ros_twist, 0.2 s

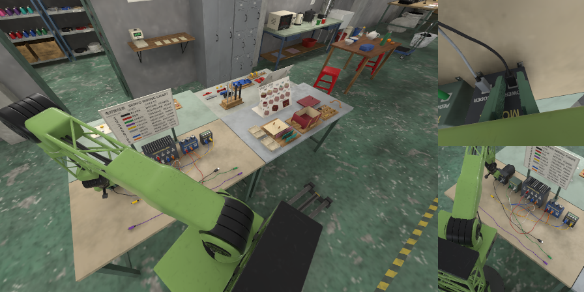R 875 163 44, 32 -12 -94, 31 95 -1, 24. Base. Camera -11 133 1062, 40 -52 -75, -79 -61 0

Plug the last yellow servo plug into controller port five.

twist: {linear: {x: -0.048, y: 0.007, z: 0.093}, angular: {x: 0.00, y: 0.00, z: 0.13}}
gripper: {position: 0.024}
cmd_vel: {linear: {x: 0.000, y: 0.000}, angular: {z: 0.00}}
